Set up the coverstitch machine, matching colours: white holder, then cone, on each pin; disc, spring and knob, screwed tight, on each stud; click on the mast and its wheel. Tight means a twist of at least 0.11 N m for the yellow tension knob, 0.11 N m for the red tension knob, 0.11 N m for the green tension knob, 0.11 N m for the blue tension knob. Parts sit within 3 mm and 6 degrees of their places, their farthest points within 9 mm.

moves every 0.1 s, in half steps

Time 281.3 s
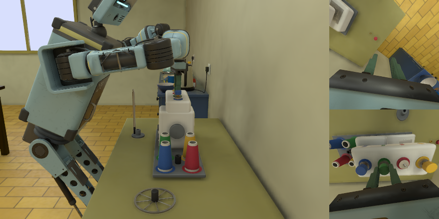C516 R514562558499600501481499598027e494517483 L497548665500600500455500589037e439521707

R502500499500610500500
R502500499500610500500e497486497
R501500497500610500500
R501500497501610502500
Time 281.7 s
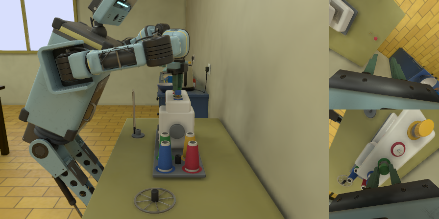C516 R514562559500600501567500575027e494514483 L497548665500600500455500589037e439521707

R501500497501612502500e496480501
R501500497500612500500
R501500497500610500500
R501500497500610500500
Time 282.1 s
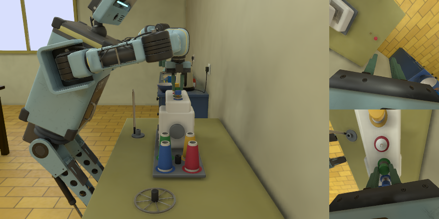C516 R514562559499600501600500502027e493511483 L498548665500600500455500589037e439521707

R501500497500610500500
R501500497501612502500e496480500 Le499500498
R501500497501612502500
R501500497501612502500
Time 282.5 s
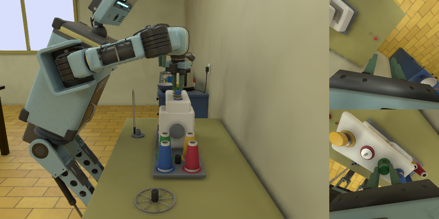C516 R514562559500600501570501429027e492507483 L497548665500600500455500589037e439521707

R501500497501610502500
R501500497501610502500e494480500
R501500497501610502500
R501500497500610500500
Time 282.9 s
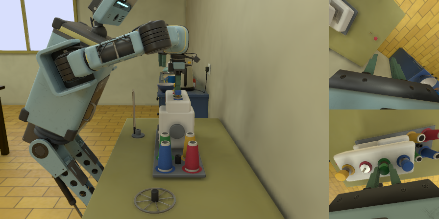C516 R514562559499600500496500400027e491503484 L497547665500600500455500589037e439521707

R501498497502610499500
R501498497502610499500e489472500
R501498497502612499500
R501498497502610499500
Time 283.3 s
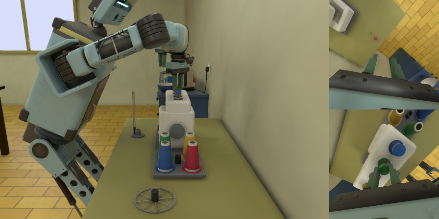C516 R514562559499600500431500427027e489498485 L498547665500600500455500589037e439521707

R501498497500610500500
R501498497500602500511
R501498497500566500500
hold
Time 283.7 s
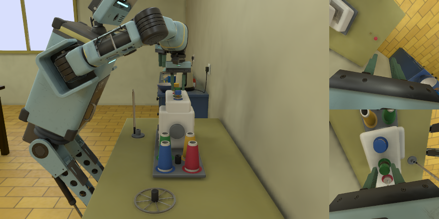C516 R514562558499600501400499494038e488494486 L498548665500600500455500589037e439521707

hold
R500500500
hold
hold
R500500500500456500500
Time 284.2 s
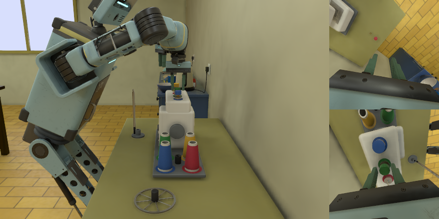C516 R514562558499600501400499495038e488494486 L498548665500600500455500589037e439521707

R500500500500410500500e506516493
R500502500500392500500
R500500500500390500500
R500502500500390500500
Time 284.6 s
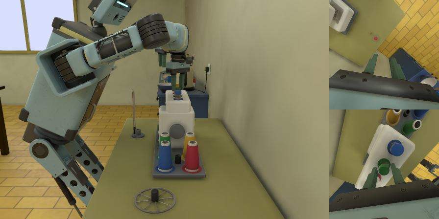C516 R514562558499600500435500424038e489499485 L498548665500600501455500589037e439520707

R500500500502392499500
R500500500502392499500
R500500500499390498500e506518498
R501500502499392498500
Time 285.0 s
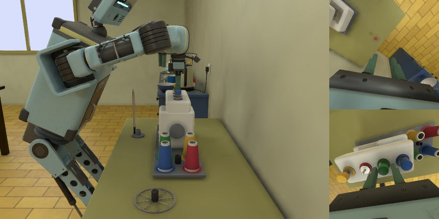C516 R514562558500600501510501400038e491504483 L498548665500600501455499589037e439521707

R499502503500392500500
R500500500500392500500
R500500500500390500500e504514499
R500500500500390500500
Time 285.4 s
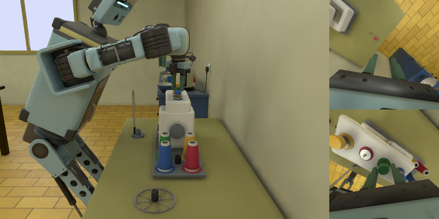C516 R514562558499600501579501439038e492508483 L498547665500600500455500589037e439521707

R500500500500392500500
R500502500500392500500
R500500500500392500500
R500500500500392500500e501508497
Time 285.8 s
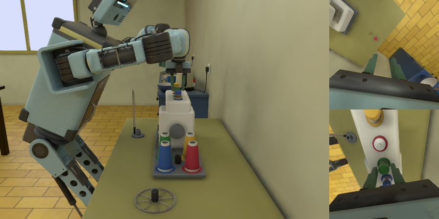C516 R514562558499600501600501506038e493512483 L498548665500600501455500589037e439521707

R500500500500392500500
R500500500500390500500
R500500500500392500500
R500500500500392500500
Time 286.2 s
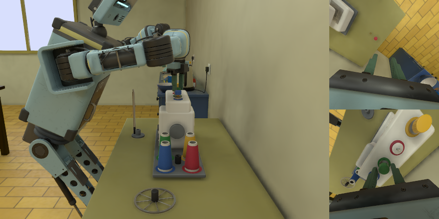C516 R514562558499600501556500583038e494515483 L498548665500600500455500589037e439521707

R498500501500392500500
R499500503500392500500
R500500500499392498500e501504504
R500502500500390500500
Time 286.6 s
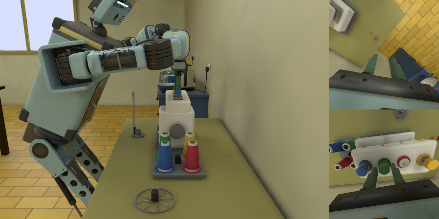C516 R514562558500600501478499598038e494517483 L498547665500600500455500589037e439520707

R500502500500390500500
R500502500500392500500
R500498500500398500500
R500500500500436500500
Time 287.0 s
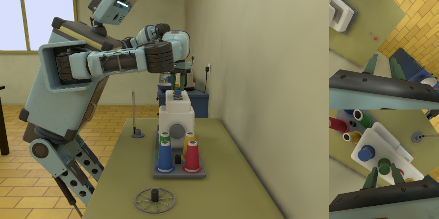C516 R514562558499600501417499556038e494520483 L498548665500600501455499589037e439520707

hold
hold
R500500500500500500462
hold
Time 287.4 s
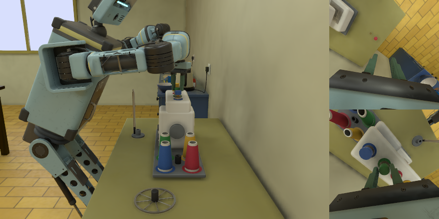C516 R514562558499600501415499552032e495520483 L498548665500600501455500589037e439520707

hold
hold
R502500499500508500500
R502500499500546500500
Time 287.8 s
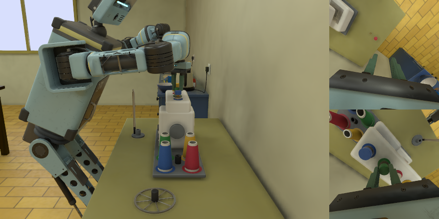C516 R514562558499600501418499557027e495520483 L497547665500600500455500589037e439520707

R502500499500586500500e498484501
R502500499500606500500
R502500499500610500500
R502500499500610500500
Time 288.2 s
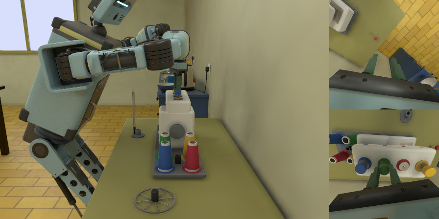C516 R514562558499600501481499598027e494517483 L497548665500600500455500589037e439520707

R502500499500610500500
R502500499500612500500e497484499
R502500499500610500500
R501500497500608500500
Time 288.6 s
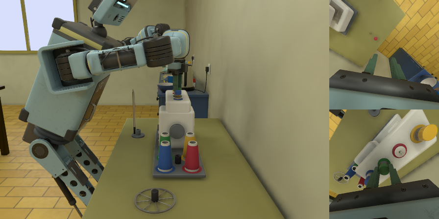C516 R514562558499600501551500586027e494515483 L497548665500600500455499589037e439521707

R501498497500608500500
R501498497502610499500e496484495
R501498497502610499500
R501498497500610500500
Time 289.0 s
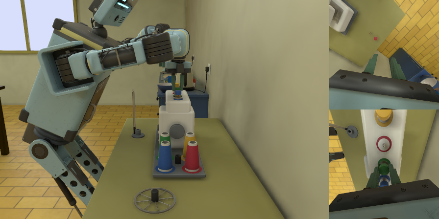C516 R514562559499600501599501512027e493512483 L497548665500600500455500589037e439521707

R501498497500610500500
R501498497500608500500e495480498
R501498497500608500500
R501498497500608500500
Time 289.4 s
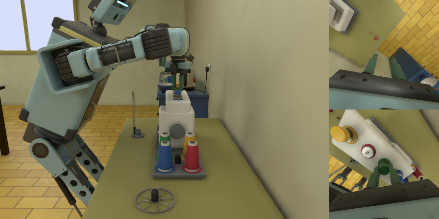C516 R514562559499600501583501444027e492509483 L498547665500600500455500589037e439520707

R501498497500610500500e493478498
R501498497500610500500
R501498497500610500500
R501498497500608500500
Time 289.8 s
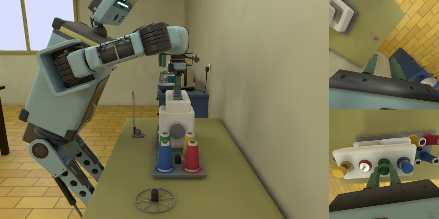C516 R514563559500600501505501400027e491505483 L497548665500600500455500589037e439521707

R501498497500608500500e492476503
R501498497501610502500
R501498497501610502500
R501498497500608500500
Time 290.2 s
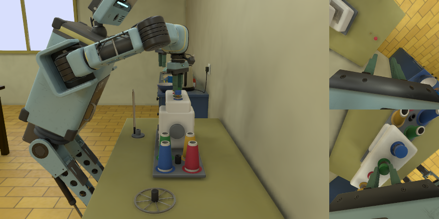C516 R514563559499600501431500428027e490501484 L497548665500600500455500589037e439521707

R501498497500608500500e489470504
R501498497500610500500
R501498497500604500512
R501498497500564500500
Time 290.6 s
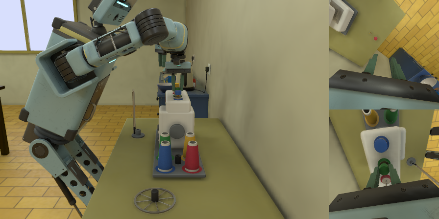C516 R514563559499600501400499495027e488495486 L497548665500600500455500589037e439520707

R501498497500524500500
hold
hold
hold
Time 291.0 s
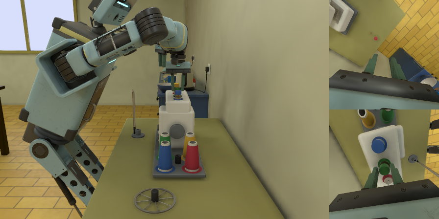C516 R514563558499600501400499499039e488495486 L498548665500600500455500589037e439520707

R501498497
hold
hold
hold
R500500500500454500500
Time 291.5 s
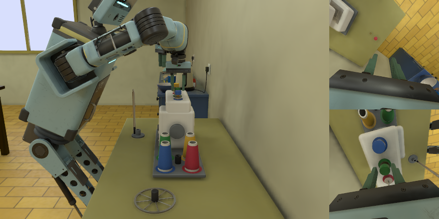C516 R514562558499600501400499495039e488495485 L498548665500600500455500589037e439520707

R500500500500408500500
R500502500500392500500
R500502500500392500500
R500500500499392498500
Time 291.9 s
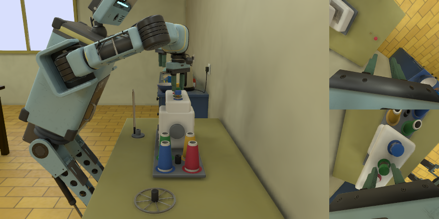C516 R514562558499600501434500425039e490500484 L498548665500600500455500589037e439521707

R501500502499392498500
R499500503500392500500e506518500
R500502500500390500500
R500500500500390500500
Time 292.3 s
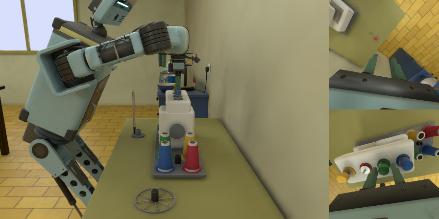C516 R514563558499600501510501400039e491504483 L498548665500600500455500589037e439521707

R500500500500390500500
R500500500500392500500e504514500
R498500501500392500500
R500500500500392500500
